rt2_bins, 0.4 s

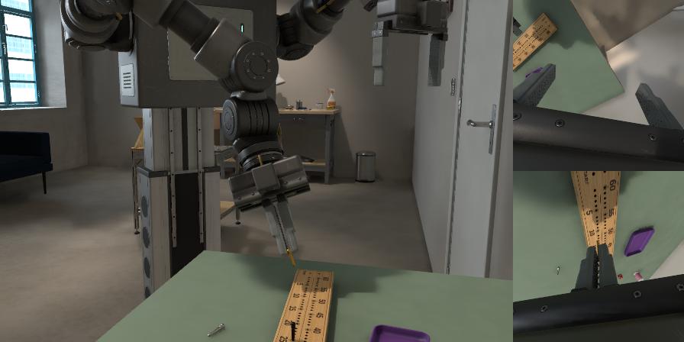R 623 -103 80, 55 0 -84, 50 81 32, 4. L 607 135 318, 0 0 -100, 0 100 0, 110. Camera 1161 -454 296, -86 48 -17, 49 87 0

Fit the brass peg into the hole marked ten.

0 142 133 116 65 123 154 254 128 128 128 128 128 128 0
